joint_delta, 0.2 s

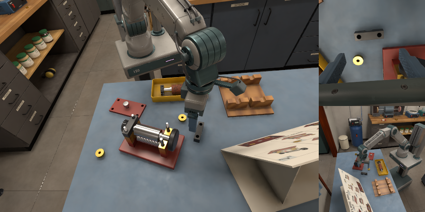R joints 3 41 12 68 -9 72 -41, 679 37 116, 0 -1 -100, 76 -65 1, 90. Torso joints 459. Camera 947 -120 548, -62 11 -77, 32 94 -12

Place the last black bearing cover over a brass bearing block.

R490524498523496452513500
